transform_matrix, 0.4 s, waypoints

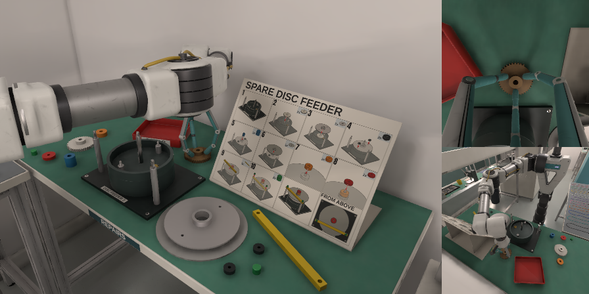R 674 -96 21, 0 0 -100, -52 -86 0, 39, tips 0 -26 199, 22 13 199, -22 13 199. Base. Camera -65 -774 627, 67 54 -51, 62 -78 0
matrix: 0.855 -0.518 0.003 0.674 -0.518 -0.855 0.002 -0.096 0.001 -0.004 -1.000 0.021; gripper: 0.039; thumb: 0.000 -0.026 0.199; index: 0.022 0.013 0.199; middle: -0.022 0.013 0.199
base: 0.000 0.000 0.000

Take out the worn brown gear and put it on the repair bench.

matrix: 0.856 -0.518 0.003 0.672 -0.518 -0.856 0.002 -0.093 0.001 -0.003 -1.000 0.041; gripper: 0.049; thumb: 0.000 -0.029 0.199; index: 0.026 0.015 0.199; middle: -0.026 0.015 0.199
